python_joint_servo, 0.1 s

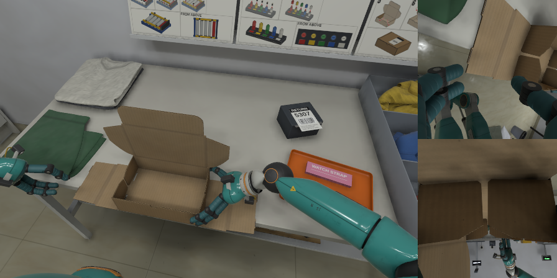R joints 76 82 -66 114 -51 40 23, 445 -123 852, 0 78 -62, -100 -1 -1, 126, tips 0 -87 138, 12 82 141, -12 85 140. L joints 92 118 -93 130 -43 33 -70, 383 290 876, 25 -61 -75, 26 -70 66, 55, tips 0 37 146, 12 -36 147, -12 -35 147. Torso joints 404. Base. Camera 125 -212 1477, 64 14 -76, 20 -98 -1
right.servo_j([1.318, 1.423, -1.145, 1.989, -0.882, 0.707, 0.403])
right.gripper.move(0.126)
right.move_thumb(0.000, -0.087, 0.138)
right.move_index(0.012, 0.082, 0.141)
right.move_middle(-0.012, 0.085, 0.140)
left.servo_j([1.611, 2.058, -1.632, 2.263, -0.757, 0.573, -1.224])
left.gripper.move(0.055)
left.move_thumb(0.000, 0.037, 0.146)
left.move_index(0.012, -0.036, 0.147)
left.move_middle(-0.012, -0.035, 0.147)
torso.move(0.404)
base.move(0.000, 0.000, 0.000)

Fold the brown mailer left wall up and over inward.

right.servo_j([1.319, 1.423, -1.146, 1.990, -0.884, 0.705, 0.406])
right.move_thumb(0.000, -0.084, 0.139)
right.move_index(0.012, 0.077, 0.144)
right.move_middle(-0.012, 0.084, 0.141)
left.servo_j([1.657, 2.076, -1.917, 2.158, -0.357, 0.522, -1.758])
left.gripper.move(0.056)
left.move_thumb(0.000, 0.037, 0.145)
left.move_index(0.012, -0.035, 0.147)
left.move_middle(-0.012, -0.036, 0.147)
